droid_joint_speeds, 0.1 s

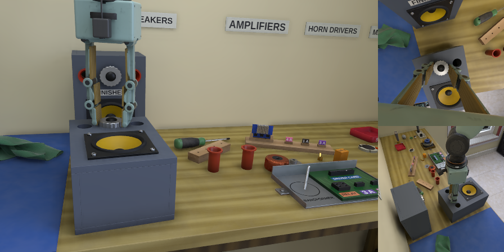R joints 35 34 120 0 26 165, 565 -367 157, 0 0 -100, -33 -94 0, 53. Torso joints 157. Camera -162 -335 369, 91 -27 -31, -27 -96 5

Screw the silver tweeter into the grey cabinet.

[0.00, -0.01, 0.00, 0.00, 0.01, -0.43, 0.61, 0.000]
